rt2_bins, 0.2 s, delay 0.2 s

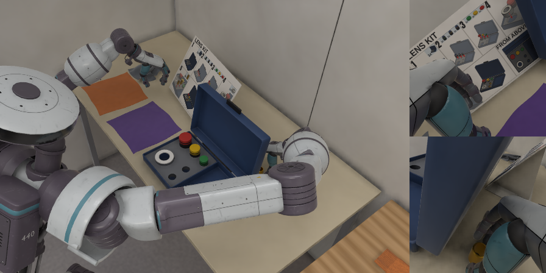R 729 -384 39, -24 9 -97, 34 94 0, 46, tips 21 25 153, 30 91 155, 6 92 154. L 850 204 162, 0 1 -100, -76 64 0, 48, tips 22 -24 153, 30 -92 155, 5 -93 155. Base. Camera -265 -681 1263, 61 34 -72, 50 -86 2

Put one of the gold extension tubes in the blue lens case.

0 128 128 128 128 128 128 176 128 132 128 128 125 128 128 124 128 128 128 128 128 128 128 152 128 128 128 128 128 128 128 128 128 128 128 128
